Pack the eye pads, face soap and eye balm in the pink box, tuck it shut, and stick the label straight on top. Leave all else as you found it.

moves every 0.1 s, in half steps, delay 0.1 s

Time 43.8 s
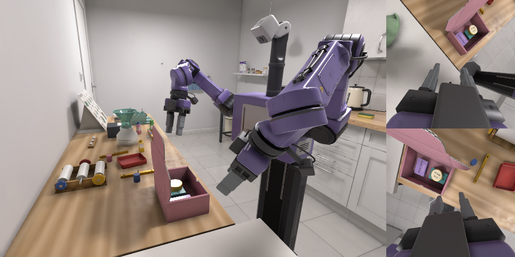C516 R479560441488597477417503555035e493501537 L515561353462581545553479582048e590490389

R479468527498450502500 L425508519507542526496
R475474516498450502500 L425508519507542526500
R466480506498450502500 L425508519507542526495
R460486495498450502500e477532494 L426510517509542526500
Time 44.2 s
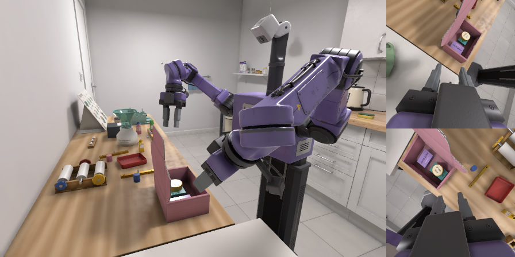C516 R475555445494596473405503530035e491506543 L504562356464574557573485567039e584499381

R454492485498450502500 L426510517509542526496
R451496479498450502500 L426510517509542526500
R450498474497450504500 L429512521509540526500
R450500472497450504500 L440520530506532521500
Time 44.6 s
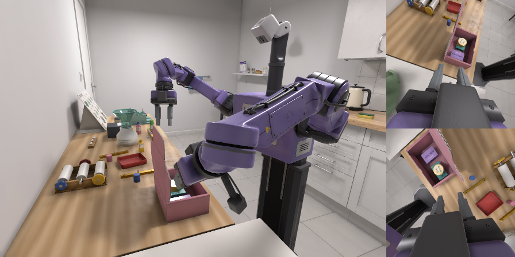C516 R468554443501596471400502503035e487510541 L492564359469566568588493547035e575513375

R450504472497450504500 L453528536505522515500
R455522467496452501500 L470524531502512509500
R462544464498456502500
R474564463498468502500e477542459
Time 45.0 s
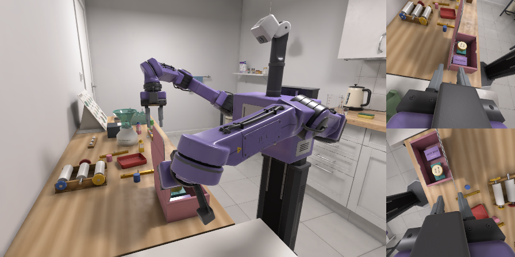C516 R461555439508595471403501476035e484514534 L485568364473562574594499535035e566528375

R490570468
R498554477498492502500
hold
hold
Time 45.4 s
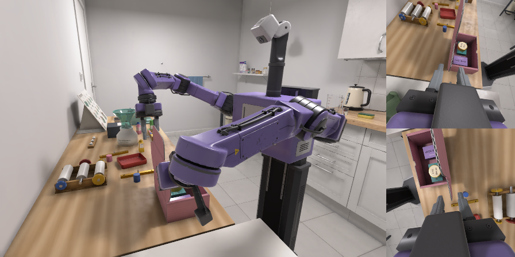C516 R458565434511595471406500465035e481520529 L484568364473562574594500535035e566529375

hold
hold
L500500500
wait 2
R503522494500500500496 L492514519500502500496
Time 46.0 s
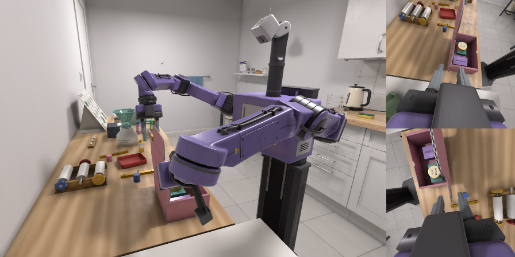C516 R459566433511595471406500465035e480520529 L484568364473562574594500535035e566528375

R506546489500500500491 L485530536500502500491
R507564483 L479542549
R507562483 L481540547
R505544487 L488528534
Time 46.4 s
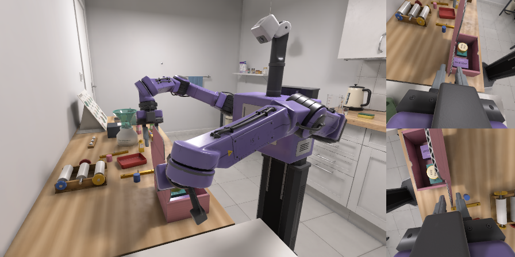C516 R459572432511595471406500465026e480522528 L482572369473562574594499534026e565527376

L494514519
hold
R502500500500502500480 L500502502500500500480
hold
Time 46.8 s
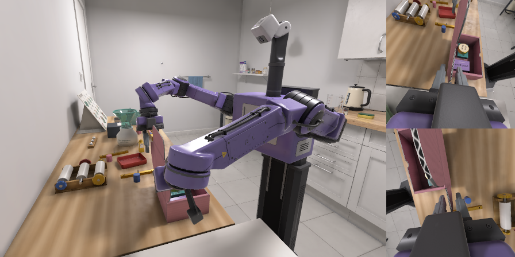C516 R460576430511595471406500465026e479523527 L481575373473562574594500534026e565525377

hold
R500500500
hold
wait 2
Le508504491
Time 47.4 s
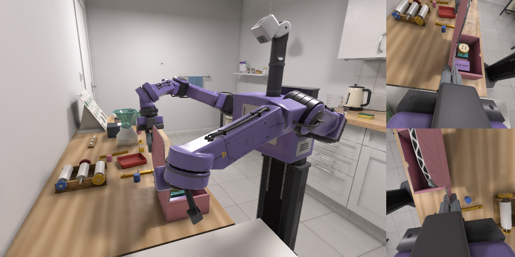C516 R460576430510595471406500466007e479523527 L481575373473562574594500534007e564526377

Le513508484
Le518512479
Le521516475
L500500500500498500500
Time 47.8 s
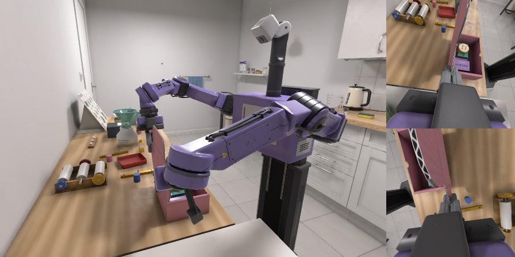C516 R460576430510595471406500466007e479523527 L481575373473562574594500534007e566526376

R504500501500510500500 L502498500502488502500e531484475
R506500501500520500500 L504498503502478502500
R510500502500534500500 L507498505502466502500
R514500503500544500500e507482516 L511498506500458500500
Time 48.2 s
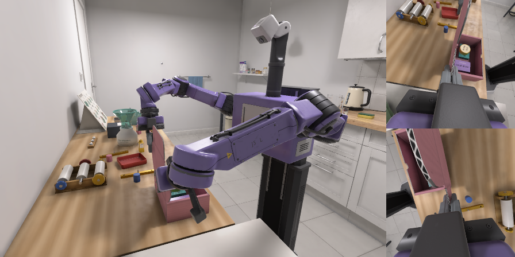C516 R460576431509595470404500472007e479523527 L481575373468562572592500540007e570525372

R516500503500550500500e508480514 L513500508500452500500
R516500501500552500500 L513500508500448500500
R516500501500552500500 L512500510500446500500
R516500499500554500500 L510500510500446500500
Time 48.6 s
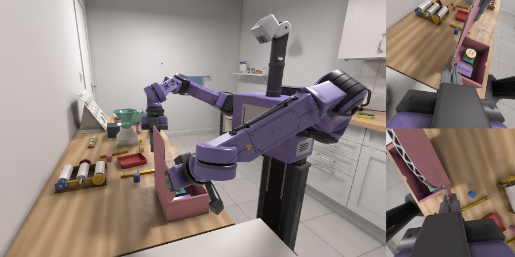C516 R462576431501595469400500497007e481520530 L483575374451561562578500562007e581513370

R517500497500554500500 L510500512500446500500
R517500495500554500500 L510500512500446500500
R517500495500554500500e517466485 L510500514500448502500
R516500493500552500500 L508500514500448502500
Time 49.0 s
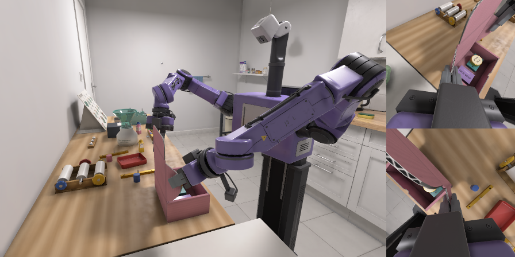C516 R465576431491595469403500526007e483514530 L484575375435561545557500582007e591504372

R516500493500552502500 L506500513500448502500
R516500491500552502500 L506500513500446502500
R516500491500554502500 L505500515500446502500
R514500488500554502500e529462465 L503500515502446502500
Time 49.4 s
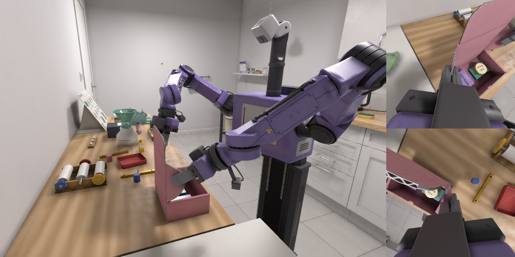C516 R467576430482595473415499552007e486509527 L486575377424561524531501595007e597498375

R514502488498554502500e529464463 L503500515501448504500
R514502488497552504500e530466461 L503502515501448504500
R514502488495550505500 L503502515499448508500
R516504489494550509500 L503504515498450510500
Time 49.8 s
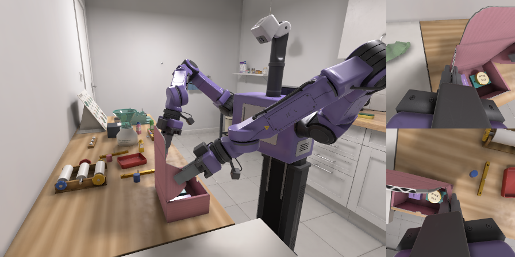C516 R469577429474594478434499575007e491503522 L486575380419559502503501600007e601497374

R516506489492548513500 L505506515497452514500
R518508491491546517500 L507506516498454520500
R520510491486544520500e557460456 L509508516497456526500
R521512494483540525500e564460453 L511510516496460532500
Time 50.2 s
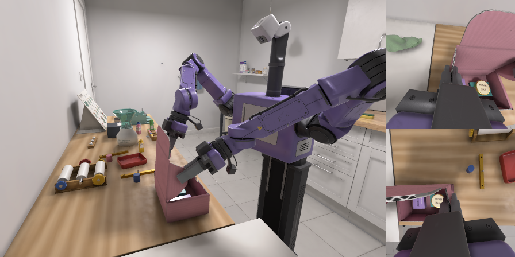C516 R472577427462591483455499590007e498496515 L488576382418553479477502597007e601502370

R523516496480534531500e572460450 L513514517495466538500
R523518498479526537500e581460446 L516518515492474541500
R524522502480516541500 L516520513491482547500
R522524504482510543500 L518522512489490547500
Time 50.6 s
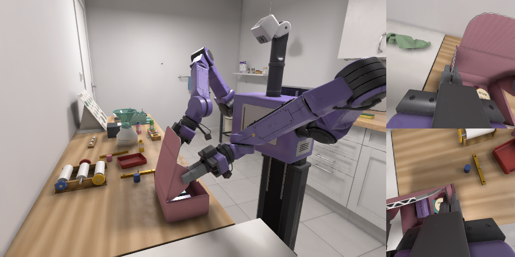C516 R475579427444581482473502596007e508490508 L490578384414535462459499591007e594506369

R519526506482504541500 L516524511487496546500
R515524505485500536500e565496447 L514522511489500539500
R511518504489498524500e535502466 L511516508491500527500
R506510503
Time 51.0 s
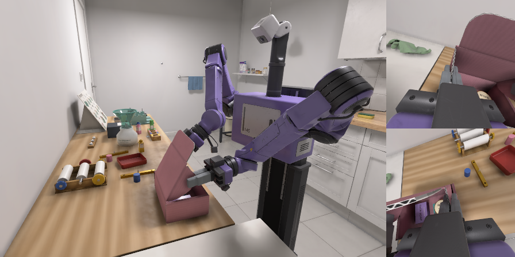C516 R478583427427564477474505597007e523486498 L493582385410511458457494590007e583511370

hold
hold
hold
R504498503500500498515
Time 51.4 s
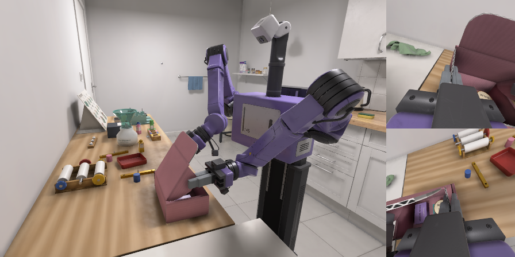C516 R478584428425561476474506596007e524486496 L494582386410507458457494590007e580513371

R526478515
R549454530502498498504e523470551
R560434540507490497500e496466589
R553432542513478494503e452480615
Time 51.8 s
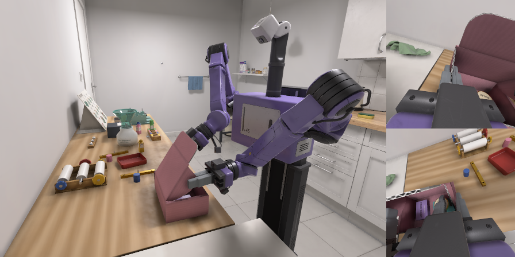C516 R482580430425562475473506596027e526485499 L493582386410507458457494590007e580513371

R532438538518468491500e413502628
R513448531523460488503e397522627
R503456527525458488500e396540621
R500460524525456488503e406550613
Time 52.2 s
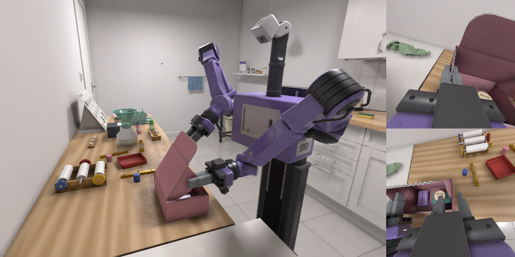C516 R488571436433568470458499591033e517483517 L494582386410507458457494590007e580513371

R500460524525458488500e424552602
R499460526525458488503e444548591
R500460524525458486500e460544576
R501460518525458488500e468538561
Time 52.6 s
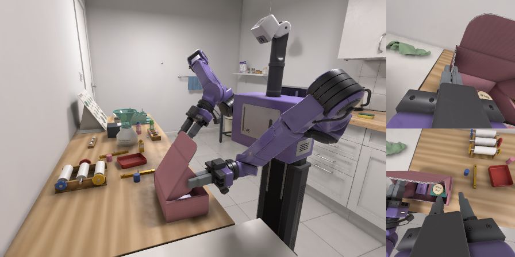C516 R488564440446576465437491577039e504490534 L494582386410507458457494590007e580513371

R497464506525456488500
R493468493527456489505
R488472475525456488500
R485476461525458486500
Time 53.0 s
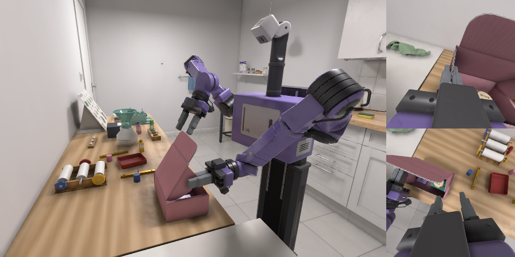C516 R488559441459584465421486559044e499496542 L494582386410507458457494590007e580513371

R481478448525458488500
R478480441525458488504
R477480439525456488500e475518424
R477480437525456488500e476522418
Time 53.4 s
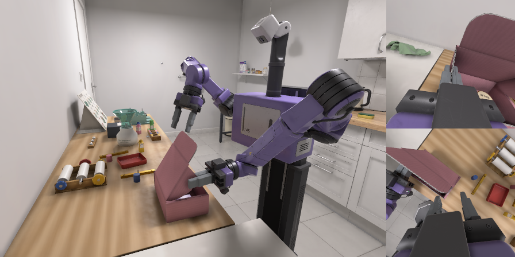C516 R485555433473591469408485537048e495499535 L494582386410507458457494590007e580513371

R477480437525456488500
R477480437525458488505
R477480439525458488500
R481482438523458488500
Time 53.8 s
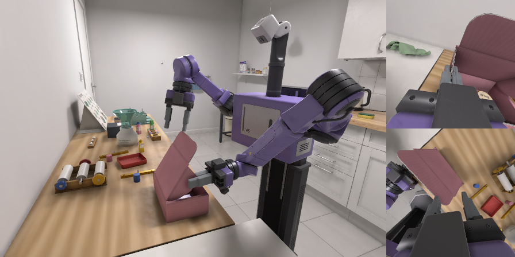C516 R481552423486596478402488513053e492502521 L494582386410507458457494590007e580513371

R488490435523458488500
R497498428523458488500
R511512421523458488500
R522522415523458488500
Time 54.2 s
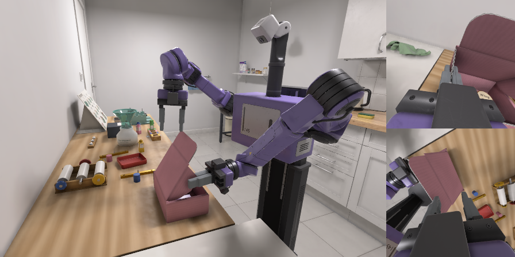C516 R480550413497599489401495489053e493505504 L494582386410507458457494590007e580513371

R527528418520462490500
R528526428518468491500
R519518453511480494500
R511510476
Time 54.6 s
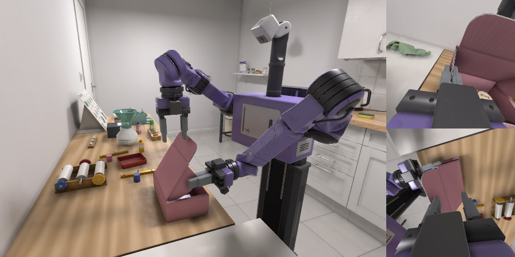C516 R484554400504600500405504469053e502514482 L494582386410507458457494590007e580513371

hold
hold
hold
hold
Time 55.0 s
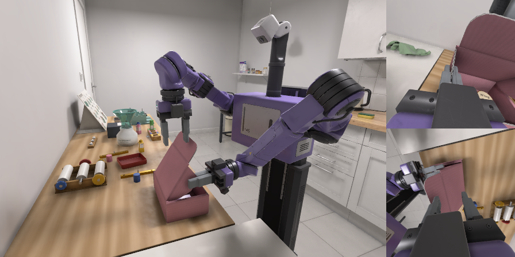C516 R485555399505600502406505466053e506517476 L494582386410507458457494590007e580513371

hold
R511508504500500500503
R523518508e477490526
R532528512e471488535
R536532513e471490535
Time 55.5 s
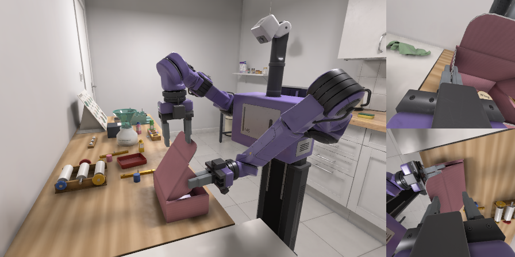C516 R487556399505600502406505466056e505516478 L494582386410507458457494590007e580513371

R534536512e476494530
R530540512
R523546508
R515552505
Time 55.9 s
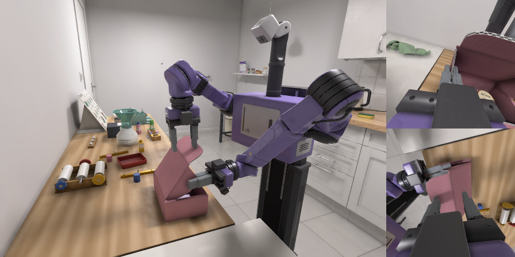C516 R492561401505600502406505466055e500515483 L494583386410507458457494590007e580513371

R506554501
R498554500
R494544497
R494532499
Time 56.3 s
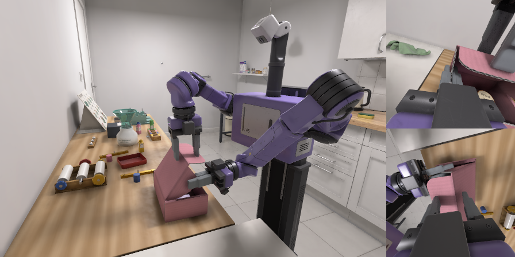C516 R493569401505600502406506466055e498516484 L493583386410507458457494590007e580513371

R500506500
R508484503
R508478503
hold
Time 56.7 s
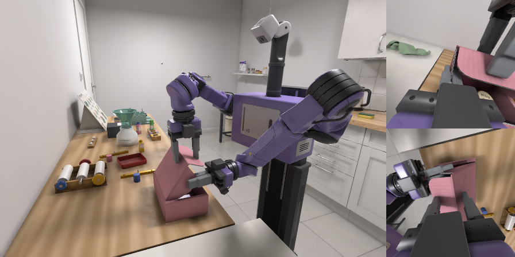C516 R493570401505600502406506466055e498517484 L493582386410507458457494590007e580513371

hold
hold
R500500500
hold
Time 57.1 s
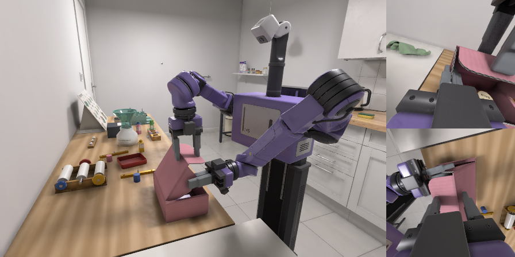C516 R493568401505600502406506466055e498516484 L494582386410507458457494590007e580513371

L519498508500500500515
L553494522
L579494511503502496493
L584492475508506489500
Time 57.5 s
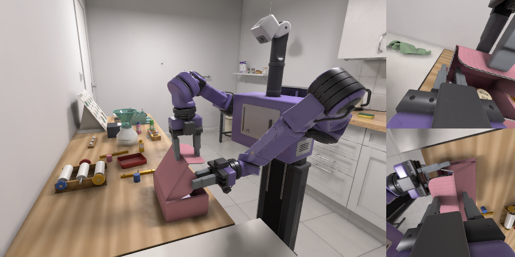C516 R493568401505600502406506466056e498516484 L497582388409507458458494590022e581512371

L560494442515512484485
L523498431524520480500
L491504441531524477495e638506460
L470506456535528476500e609512471
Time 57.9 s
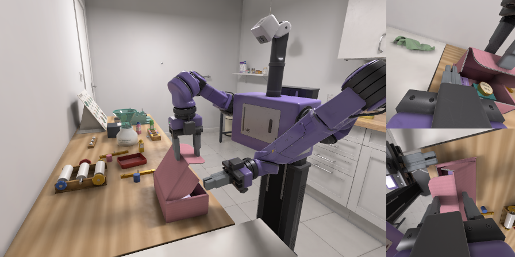C516 R493568402505600502406506466056e498516484 L506581380408517465463490593000e597508366

L460508464535528474500e576510484
L457508468534528472500e548504493
R502504500499500504497 L456508472531528467500e522496500
R509510504497500508500 L456508476529528465500e499490506
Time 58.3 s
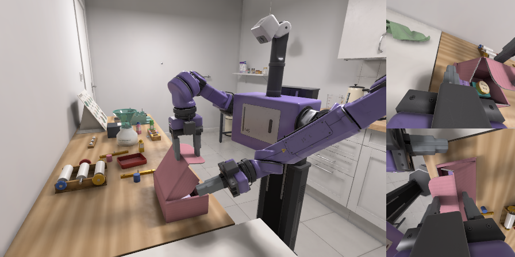C516 R493568402505600502406506466056e498516484 L500582374408535484475477594000e612510363

R515514507496500511497 L457508482527526462500
R519518508494498513500e490490521 L458510486525524462500
R521516508495498513500e492490519 L461510493524524460500
R521516508495500513497 L460510497522522459500
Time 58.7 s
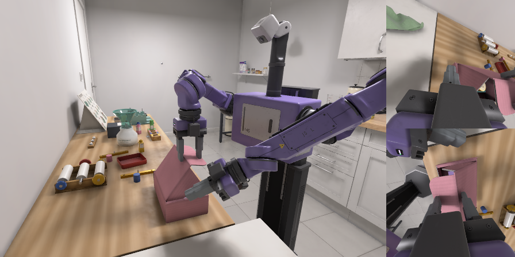C516 R496570402500600500406499466051e498514486 L493584371416554503482467593000e610507364

R517512507496500511500 L461510501520522457500
L461512503518520457500
L462512507517518454500
L461512511515518454500
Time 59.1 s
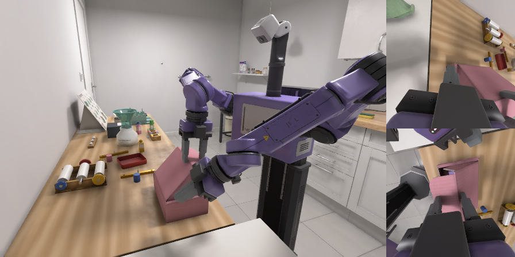C516 R498572403494600497406493466047e497513489 L487585370431570518484460590000e598504369

R500502500 L463512515513516454500
L465512516511516453500
L466512518509514451500
L466510518507514450500
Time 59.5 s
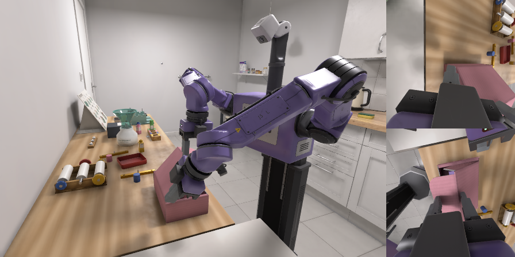C516 R498572403494600497406493466047e497512489 L481587372453583529481458589000e583505375

L465510522512510455500
L461508525523508464500
L461512534533502474500
L459522545538498483500
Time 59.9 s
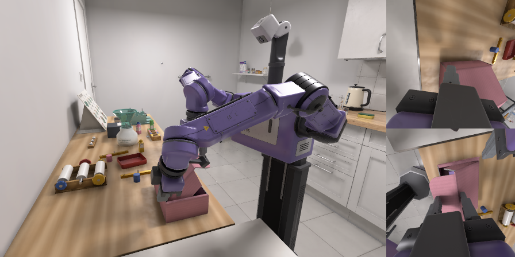C516 R498572403494600497406493466048e497512489 L475589376475589539476456586000e567515381

L462540562534498490500
L467558577523498494500
L478564577
L490556563
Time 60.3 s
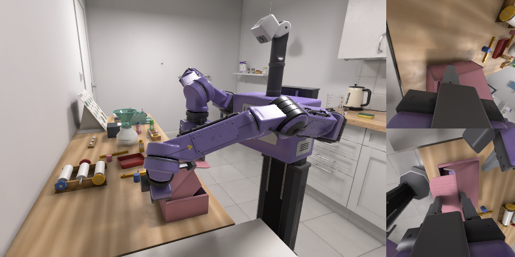C516 R498572403494600498406493466048e497512489 L469595386481582553472443577000e558530383

L501538541
L504520521
hold
hold
